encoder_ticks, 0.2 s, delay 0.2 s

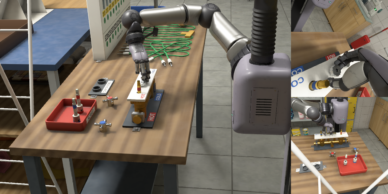R joints 129 58 60 94 -34 -87 -80, 425 -173 911, 0 -1 -100, -37 93 0, 30, tips 12 17 105, 20 61 105, 5 59 105, -8 34 56. Torso joints 595. Base. Camera 168 1147 1495, 17 -88 -44, -99 -16 -6
3519,2711,2731,3123,1660,1060,1136,30,12,17,105,20,61,105,5,59,105,-8,34,56,595,0,0,2048

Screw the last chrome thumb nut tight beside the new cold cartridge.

3447,2507,2760,2989,1620,742,565,25,12,23,105,20,56,105,6,56,105,-8,34,56,595,0,0,2048
